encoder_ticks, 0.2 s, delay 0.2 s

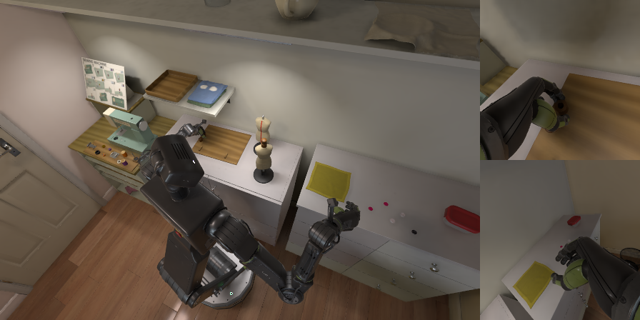R joints 5 48 49 130 53 -94 78, 403 -459 339, 70 42 -58, 51 -86 -1, 27, tips 15 26 124, 21 68 126, 4 68 125, -12 68 121, -28 71 110. L joints 8 53 -6 94 24 -65 81, 504 504 30, 32 -18 -93, -48 -88 0, 32, tips 15 -23 125, 24 -69 125, 6 -71 125, -10 -40 66, -21 -39 60. Torso joints 474. Base. Camera -101 -452 1147, 42 44 -80, 65 -76 -7
2103,2591,2601,3528,2652,982,2931,27,15,26,124,21,68,126,4,68,125,-12,68,121,-28,71,110,2139,2650,1978,3113,2319,1309,2968,32,15,-23,125,24,-69,125,6,-71,125,-10,-40,66,-21,-39,60,474,0,0,2048

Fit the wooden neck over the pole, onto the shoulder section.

2103,2591,2601,3528,2652,982,2931,27,15,26,124,21,69,126,4,68,125,-12,68,121,-28,71,110,2139,2650,1978,3113,2319,1309,2968,8,15,-31,125,24,-61,125,7,-65,126,-10,-40,67,-21,-39,60,474,0,0,2048
